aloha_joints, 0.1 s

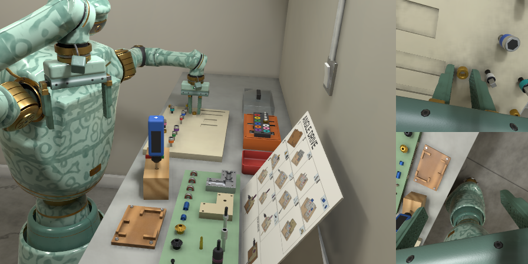R joints 155 64 -100 112 -117 152 -157, 378 -316 312, 0 0 -100, -53 -85 0, 110. L joints 121 115 -104 127 124 -117 -21, 291 500 39, 0 0 -100, -96 -29 0, 24. Torso joints 224. Base. Camera 904 -939 631, -35 85 -40, 92 40 4
[2.103, 2.005, -1.822, 2.224, 2.166, -2.043, -0.359, 0.22, 2.701, 1.115, -1.743, 1.955, -2.047, 2.647, -2.737, 1.00, 0.224, 0.000, 0.000, 0.000]

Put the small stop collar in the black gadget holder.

[2.115, 2.008, -1.840, 2.225, 2.154, -2.038, -0.363, 0.22, 2.699, 1.115, -1.743, 1.954, -2.047, 2.646, -2.736, 1.00, 0.224, 0.000, 0.000, 0.000]
